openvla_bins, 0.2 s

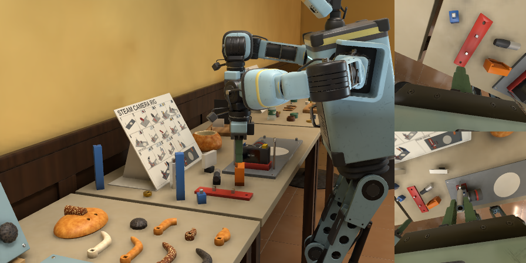R 140 -105 1687, 1 98 22, 40 -21 89, 17. L 129 83 1404, 1 97 23, 12 -23 97, 0. Base. Camera 1376, -2 -97 -22

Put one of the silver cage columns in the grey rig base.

128 142 131 128 128 128 0 128 128 128 128 128 128 0 128 128 128
